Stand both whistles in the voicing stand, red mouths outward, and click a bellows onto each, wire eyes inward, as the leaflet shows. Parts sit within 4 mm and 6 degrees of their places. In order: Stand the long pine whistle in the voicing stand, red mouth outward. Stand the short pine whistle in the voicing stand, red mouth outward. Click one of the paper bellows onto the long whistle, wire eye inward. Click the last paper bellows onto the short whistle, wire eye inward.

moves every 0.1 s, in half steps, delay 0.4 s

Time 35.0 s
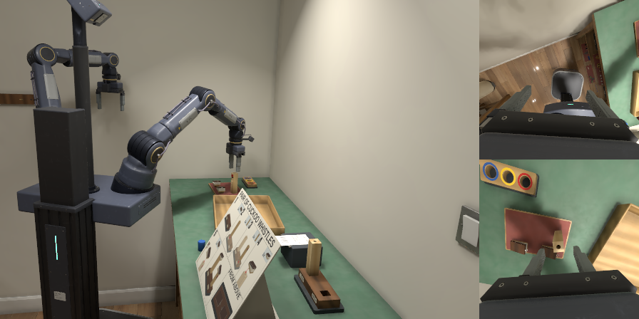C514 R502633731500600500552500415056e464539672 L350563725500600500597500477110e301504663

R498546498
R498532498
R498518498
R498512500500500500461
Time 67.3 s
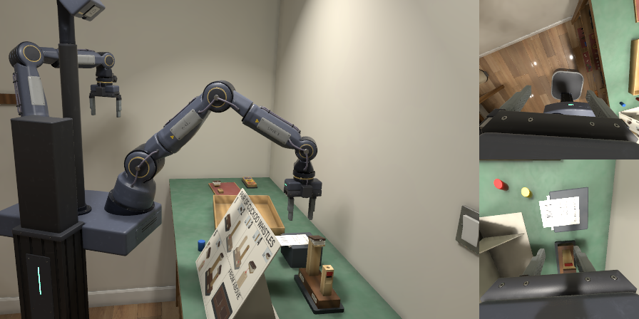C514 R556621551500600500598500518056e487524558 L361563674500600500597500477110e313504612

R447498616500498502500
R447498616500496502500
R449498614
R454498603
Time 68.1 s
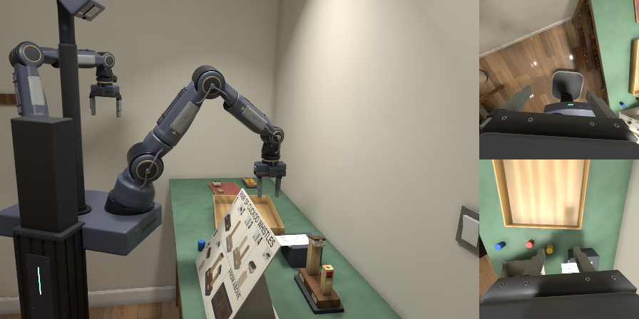C514 R534621602500600500598500522056e478516571 L361563674500600500597500477110e313504612

hold
hold
hold
hold
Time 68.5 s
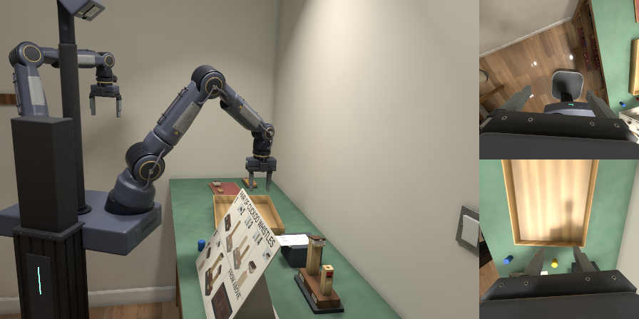C514 R527621616500600500597500522056e478516575 L361563674500600500597500477110e313504612

B501500500
B507503500
B518508500
B531514500
B542519500
B549522500
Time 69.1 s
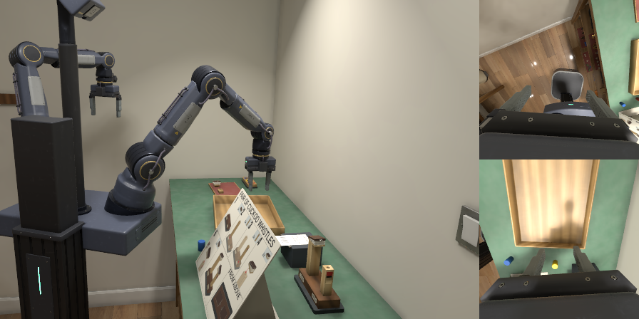C514 R527621617500600501597500522056e478516576 L361563674500600500597500477110e313504612

B554524500
B555524500
B554524501
B549522501
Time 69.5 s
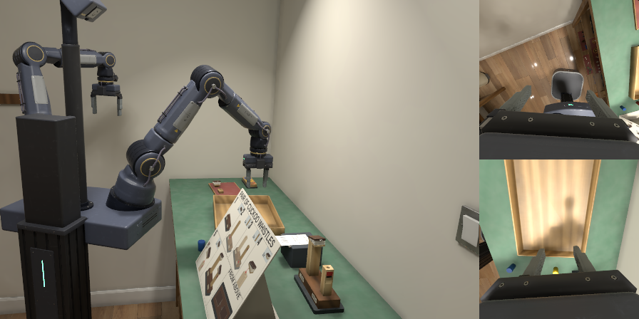C514 R524621630500600501597500522056e475516589 L358563686500600500597500477110e310504625

B539518500
B527512500
B515507500
hold
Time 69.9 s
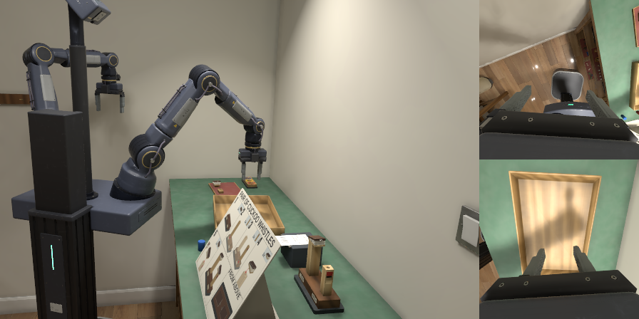C514 R520621655500600500597500523056e471516614 L354563712500600500597500477110e305504650

hold
hold
hold
hold
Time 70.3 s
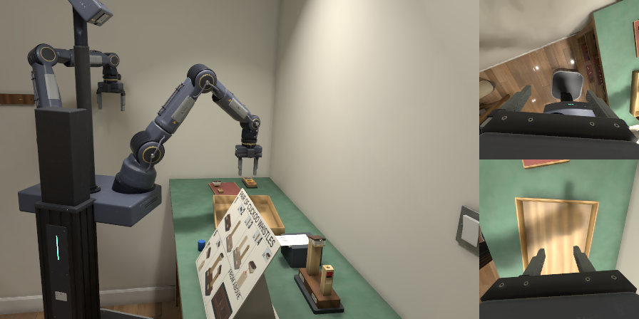C514 R517621669500600500597500523056e468516627 L351563725500600499597500477110e302504663

hold
hold
R493500509
R486506527
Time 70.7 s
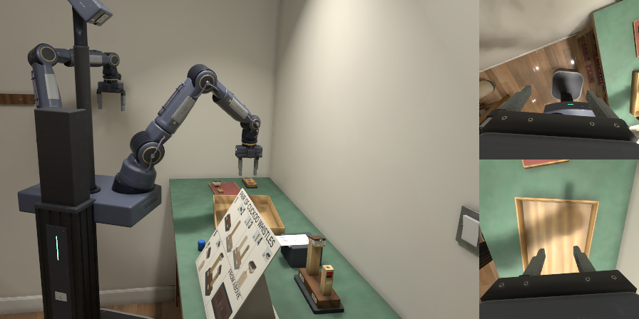C514 R517621668500600500597500523056e468516627 L351563725500600500597500477110e303504663

R476512552
R466518576
R456522599500498500500
R453526609
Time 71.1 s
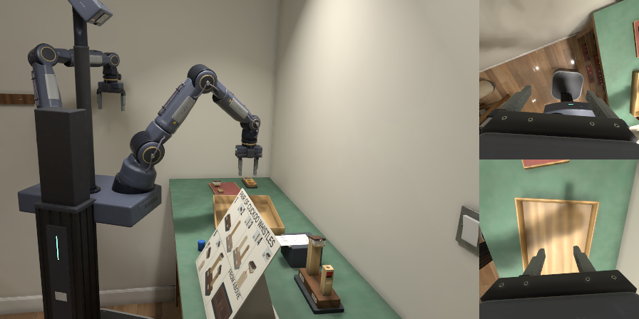C514 R517621669500600501597500522056e468516628 L351563725500600500597500477110e303504663

R449528614
R449528616500498500500
R449526614
R449526614502498498500
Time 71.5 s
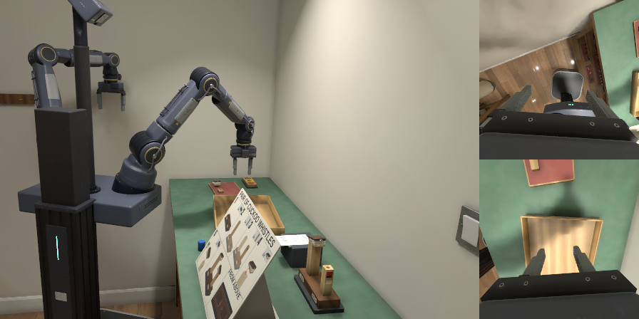C514 R510625685500600500597500523056e470519636 L351563725500600500597500477110e303504663

R449528616502496498500
R449528614
R449528616
R449528616
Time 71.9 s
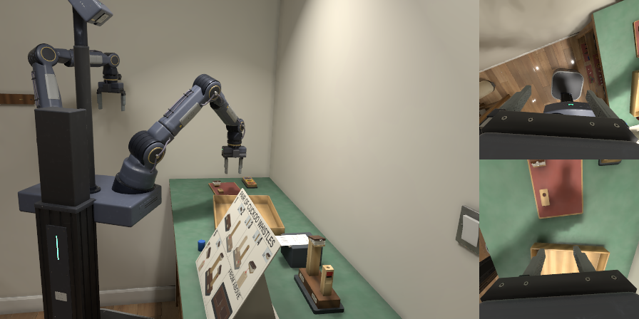C514 R498632712500600500597501524056e470529656 L351563725500600500597500477110e303504663

R451528610500498500500
R454532603
R466536578
R478538550
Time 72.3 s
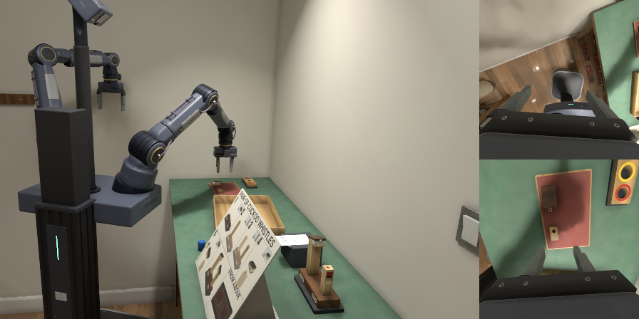C514 R487638737500600500597500526056e465543674 L351563725500600500597500477110e302504663

R490530523
R498520506
R500510498
R500504498
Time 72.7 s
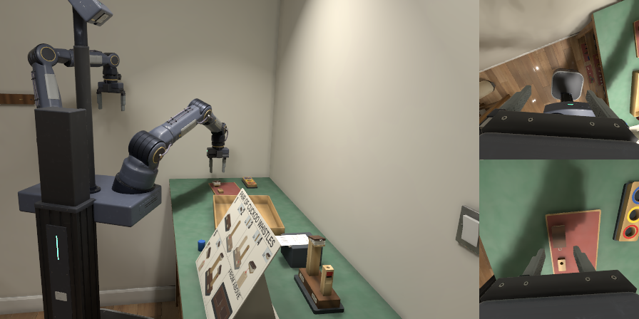C514 R478646757500600499596500527056e459559688 L351563725500600500597500477110e302504663

hold
R500500498
hold
hold
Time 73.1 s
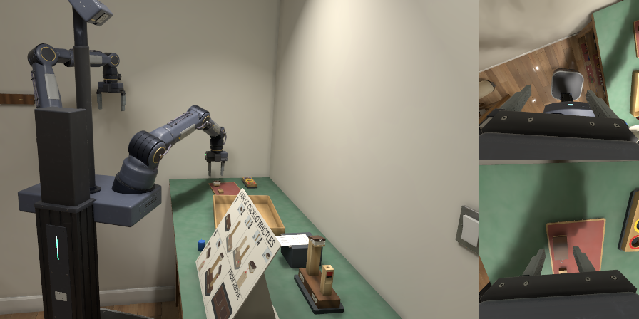C514 R477650759500600500596500527056e458562689 L351563725500600500597500477110e302504663

hold
hold
R500496496
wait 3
R500506498
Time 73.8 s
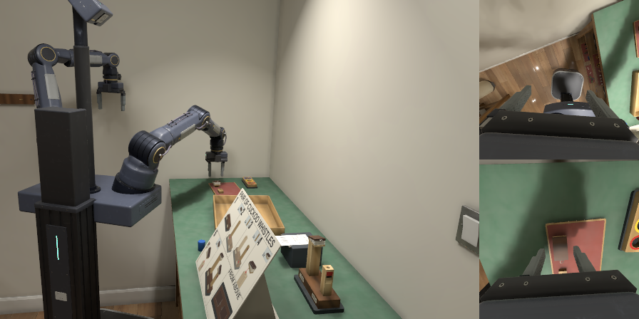C514 R477650759500600500596500527056e458562689 L351563725500600500597500477110e302504663

R500516498502498500500
R502528498
R502534500
R500532498
R500520498
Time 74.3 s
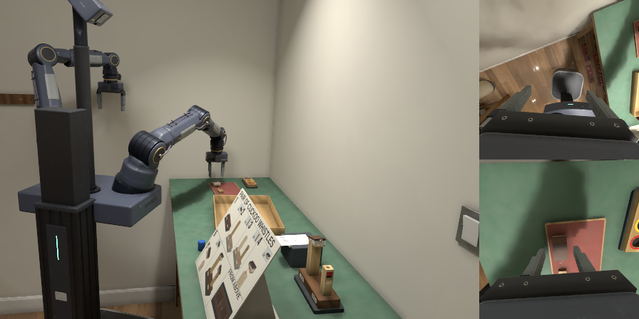C514 R478651759500600500596500527056e458562689 L351563725500600500597500477110e302504663

R498514498
R500512498500500500471
R500508498
hold
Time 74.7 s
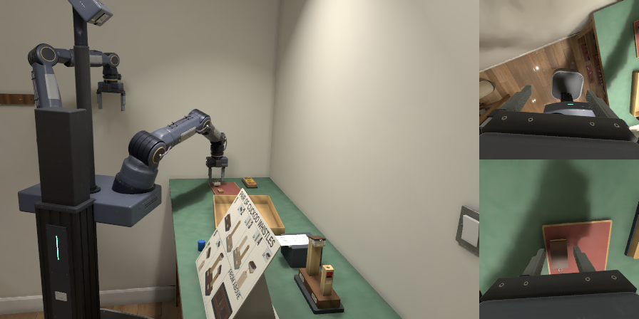C514 R478658759500600500596500528056e459566689 L351563725500600500597500477110e302504663

hold
R498498498
hold
hold
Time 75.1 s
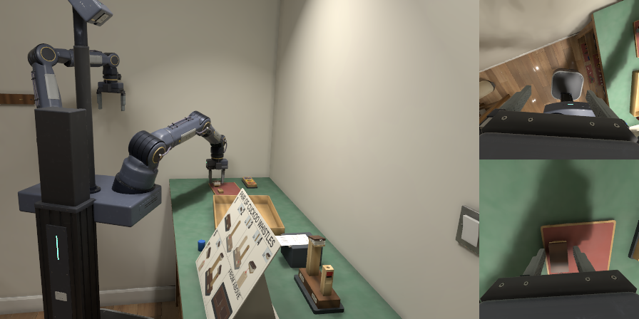C514 R478661759500600500596500527048e459568690 L351563725500600500597500477110e302504663

hold
R498498498500500500490
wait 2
R498488498
R498474498
R500456496500502500500
R503444490500506500500
R511430469500512500500
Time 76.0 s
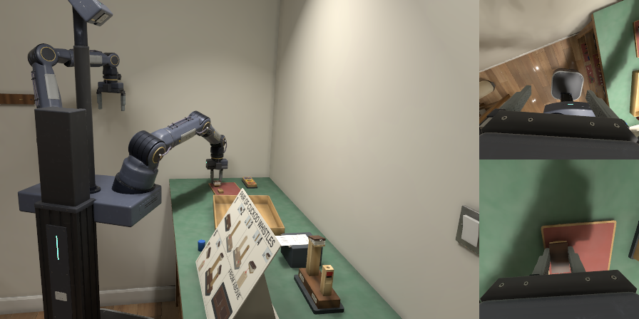C514 R478660759500600500596500528033e459568690 L351563725500600500597500477110e302504663

R519426443500518500500
R531440414500524500500
R538464397500532500500
R543482387500540500500
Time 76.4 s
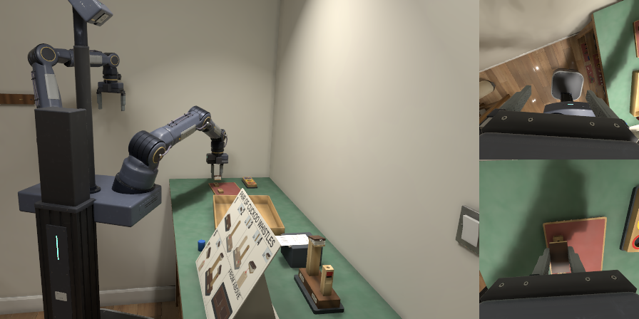C514 R479651758500600500597500525033e459563688 L351563725500600500597500477110e302504663

R541492383498546502500
R541496385498554502500
R541494385500562500500
R543494383500570500500
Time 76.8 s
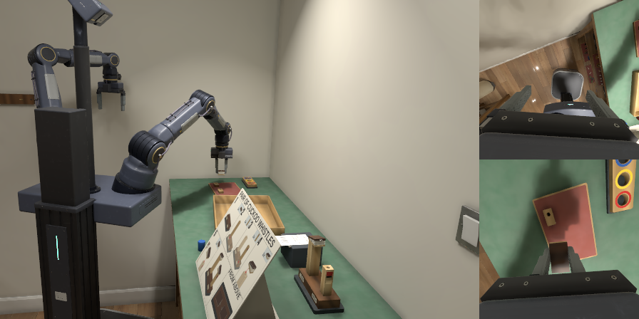C514 R486640739500600501600500504033e464544676 L351563725500600500597500477110e302504663

R541494385500572500500
R541496385498572500500
R541494387498566500500
R543494385500560500500
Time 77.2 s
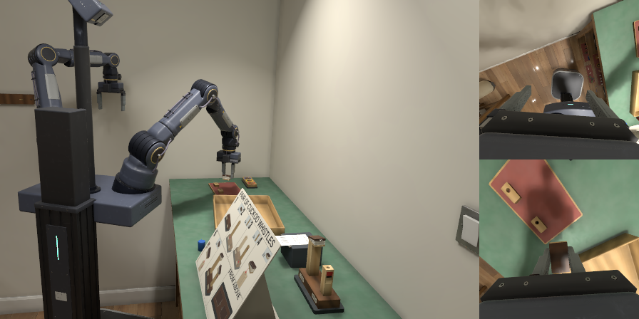C514 R496640715500600501593500463033e467531662 L351563725500600500597500477110e303504663

R541494383500554500500
R541496385500546500500
R541496389500538500500
R536496401500530500500
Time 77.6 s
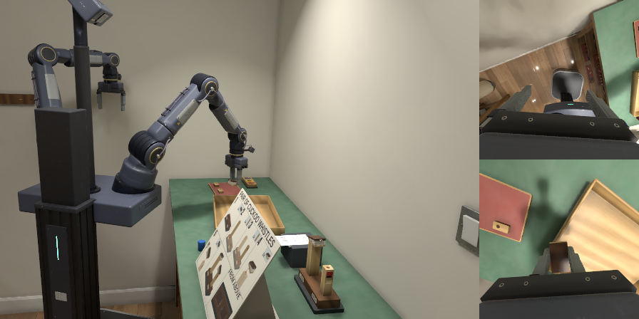C514 R505639690500600500562500421033e468524651 L351563725500600500597500477110e303504663

R529496414498524500500
R519496437498516500500
R511496461500510500500
R505496484
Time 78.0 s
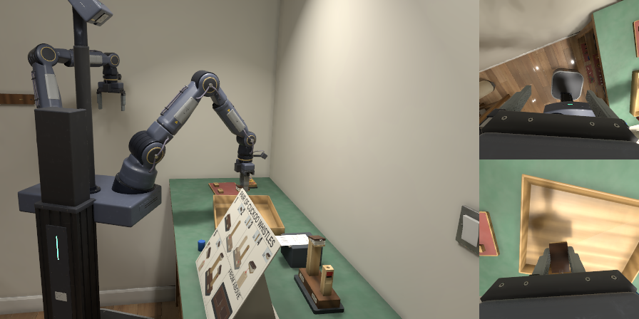C514 R515638667500600500533500406033e470521641 L351563725500600500597500477110e303504663

R500498496
hold
hold
hold
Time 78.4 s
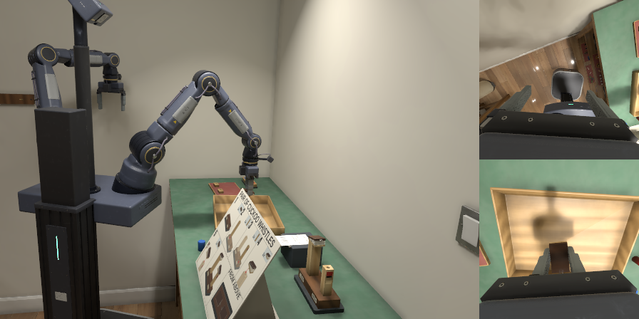C514 R519638655500600500523500403033e471520635 L351563725500600500597500477110e303504663

hold
hold
hold
R498498500
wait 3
B497499500
B488495500
B476488501
B464483501
B454479501
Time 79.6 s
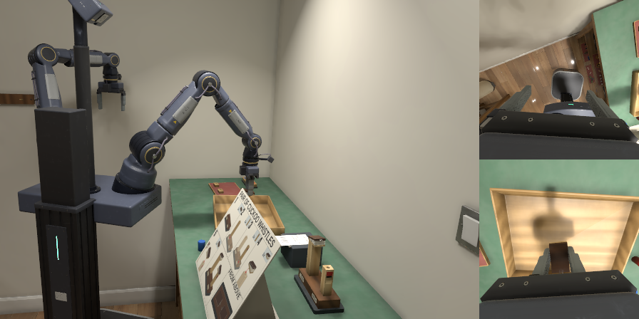C514 R519638655500600500523500403033e471520635 L351563725500600500597500477110e303504663

B447475501
B445474501
B444474501
B449476500
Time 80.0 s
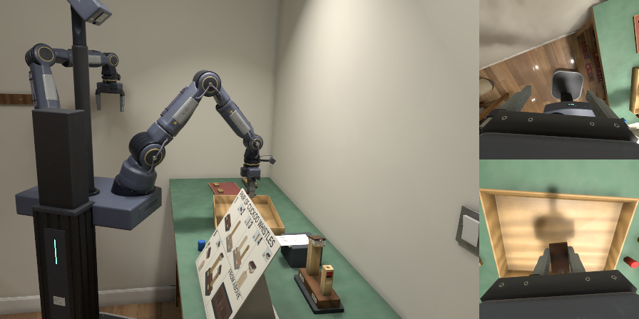C514 R521638646500600500523500403033e473520626 L353563715500600500597500477110e304504653

B454479500
B465484501
B477489501
B490495500
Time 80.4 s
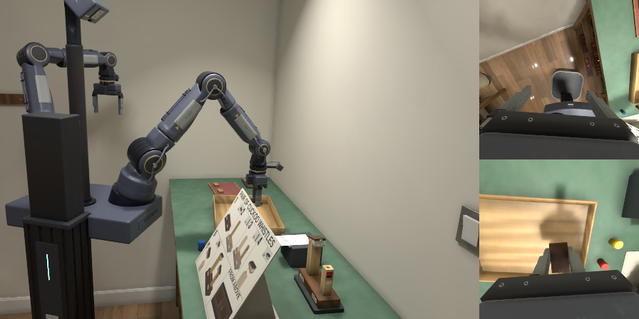C514 R526638621500600500524500403033e478520601 L358562690500600500597500478110e310504628

hold
hold
hold
hold
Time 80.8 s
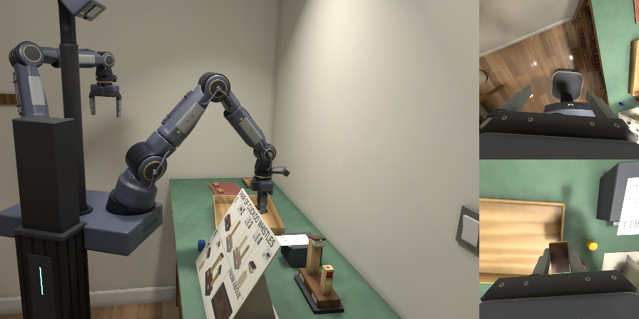C514 R530638604500600500524500403033e482520585 L361562672500600500598500478110e313504611

hold
hold
hold
R498486498500502500500
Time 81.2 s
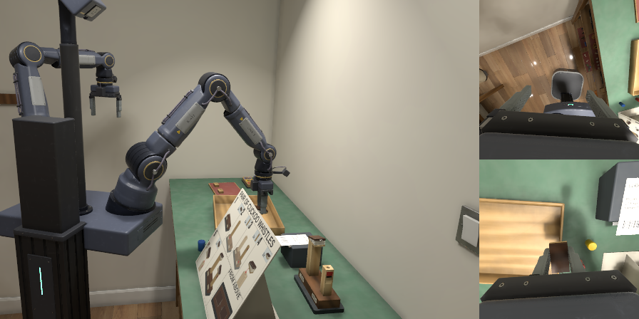C514 R530638605500600500524500403033e482520584 L361563673500600500598500478110e313504611

R498470496500506500500
R503444486500512500500
R509426471500518500500
R521424440500526500500
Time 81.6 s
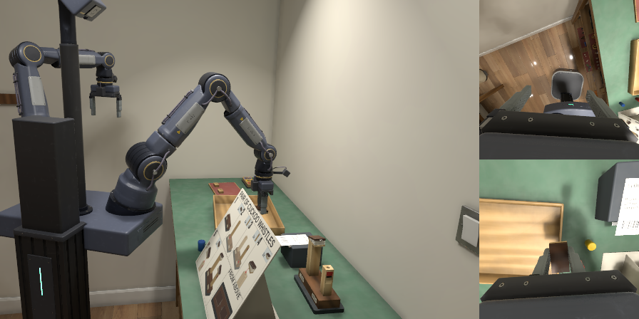C514 R530638604500600500524500403033e482520584 L362563673500600500598500478110e313504611

R532436412500532500500
R539454391500538500500
R540474385500544500500
R542484381498552500500
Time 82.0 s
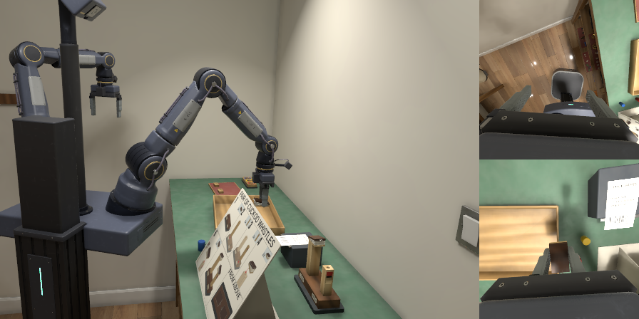C514 R531628601500600500516500401033e477516580 L362563673500600500598500478110e313504611

R542486383498556500500
R542484381498564500500
R542484383500568500500
R542486381500570500500
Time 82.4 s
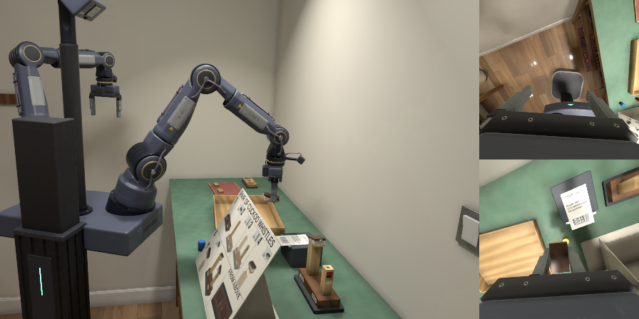C514 R541617577500600500483500401033e477514573 L362563673500600500598500478110e313504611

R542486381498568500500
R542484379498562498500
R542486383498554498500
R542492383500546500500
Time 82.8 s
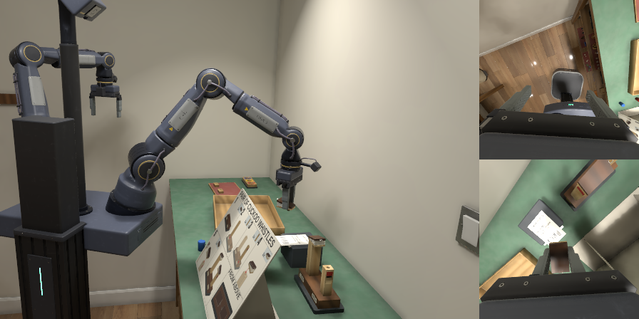C514 R549615556499600499445499417033e483518571 L362563673500600500598500478110e313504611

R542500381500542500500
R540518387500534498500
R537538397498528498500
R527560420498522498500
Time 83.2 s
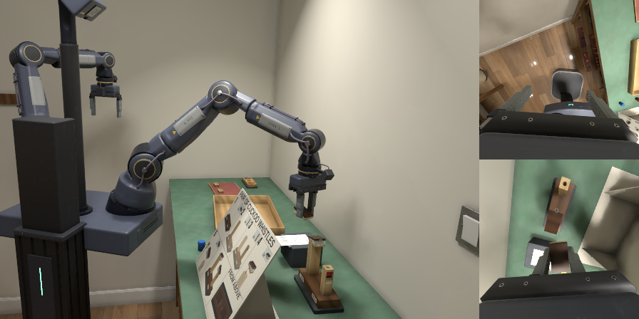C514 R561612528499600499411498454033e497534563 L362563673500600500598500478110e313504611

R516570453500514498500
R508562477500508498500
R503544492
R500526500
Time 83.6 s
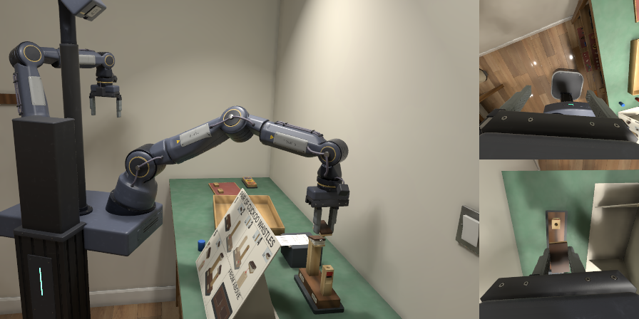C514 R569618505498600499403498477033e505553546 L362563673500600500598500478110e313504611

R498516500
R498508500
R498504500
hold
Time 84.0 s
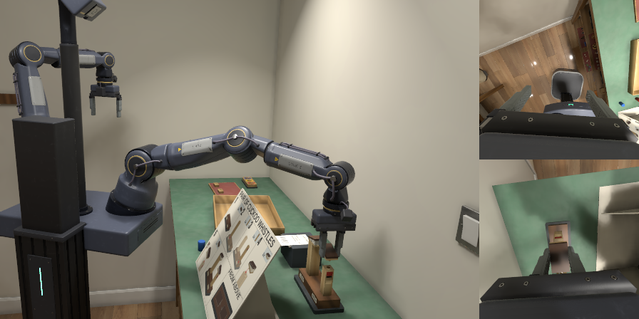C514 R571630500499600499402498482033e507560543 L362563673500600500598500478110e313504611

hold
hold
R498500502500502500500
R498504504
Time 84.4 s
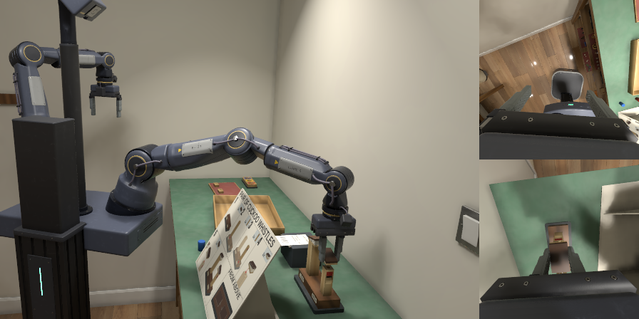C514 R571632500499600499402499482033e507561543 L362563673500600500598500478110e313504611

R496508504
R496508502
R498506500
R498506500
R498506498
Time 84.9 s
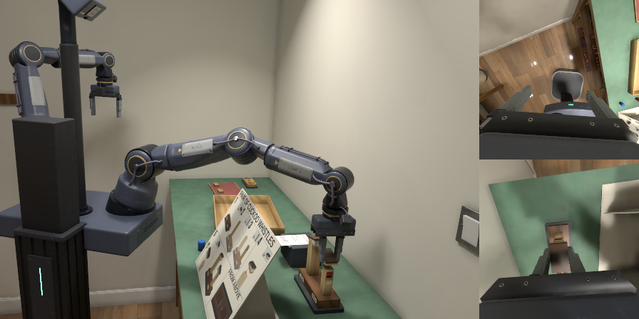C514 R571632501499600499401498483033e507561543 L362563673500600500598500478110e313504611

R498508500
R498510500
R498508500
R498508500
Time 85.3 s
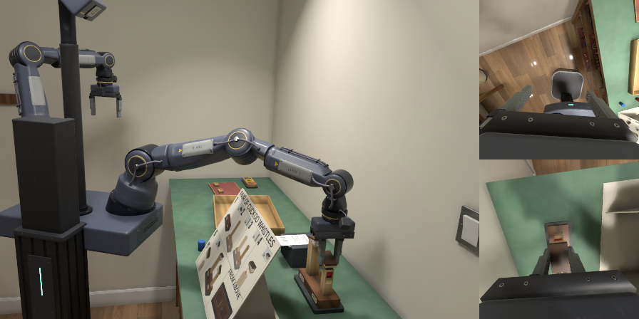C514 R571634501499600499401498483033e507562544 L362563673500600500598500478110e313504611

R498512500
R498514500
R498498500
hold
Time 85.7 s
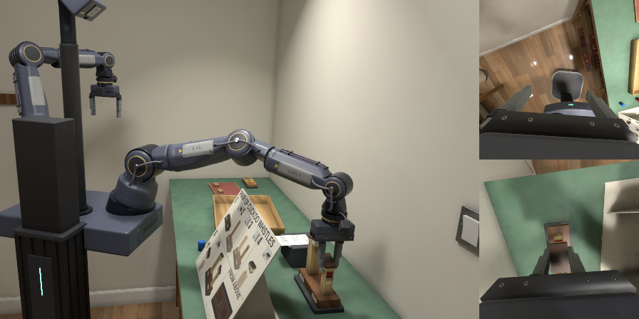C514 R571636501499600499401498483033e508562544 L361563673500600500598500478110e313504611

hold
hold
hold
hold
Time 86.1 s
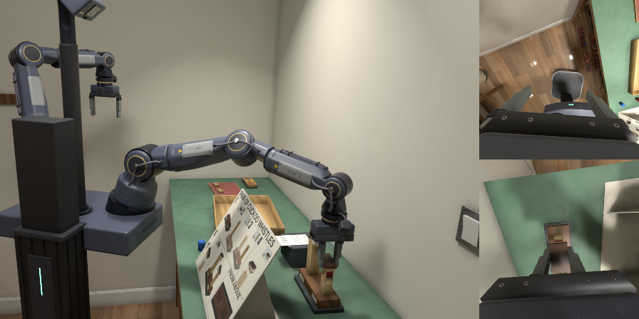C514 R571636501499600499401498483033e508563543 L361563673500600500598500478110e313504611

R498496500
R498492500
hold
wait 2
R498502500
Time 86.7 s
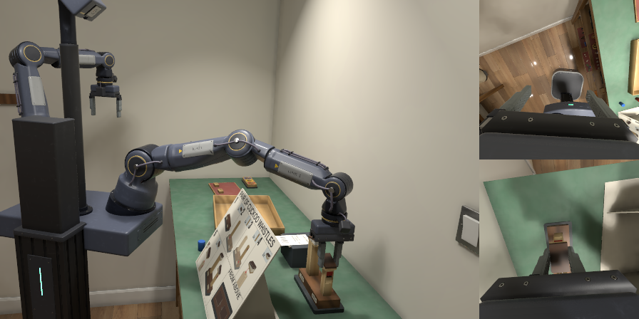C514 R571636501498600499401498483033e508563544 L362563673500600500598500478110e313504611

R498504500500500500523
hold
R498500500
hold
hold
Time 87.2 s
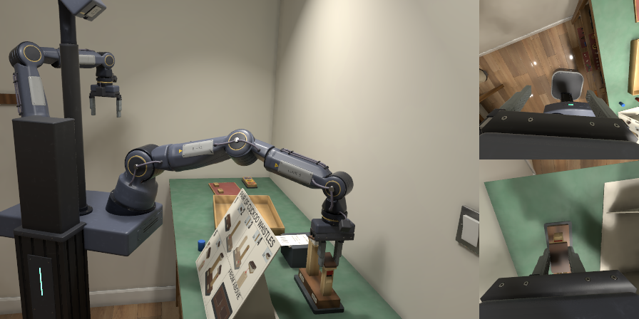C514 R571636501498600499401498483033e508562544 L362563673500600500598500478110e313504611

hold
R496496498
R496484498
R498466500
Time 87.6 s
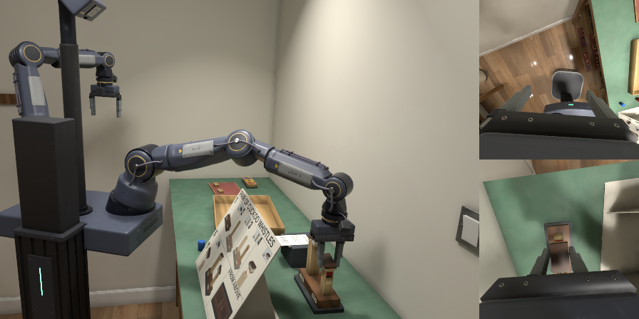C514 R571636501498600499401498483046e508563544 L362563673500600500598500478110e313504611

R498438500
R492412499
R476390496
R458386492
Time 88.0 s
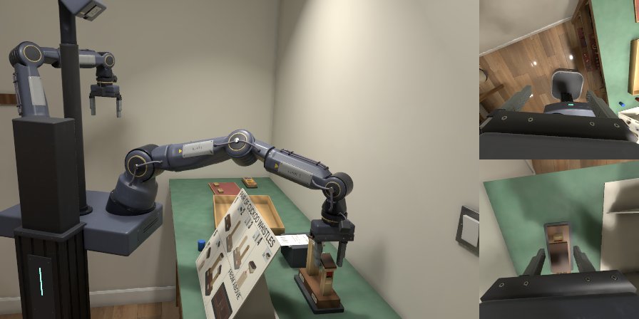C514 R571635501498600499401498483056e507562544 L362563673500600500598500478110e313504611

R439412489
R427444486
R437474489
R455490490
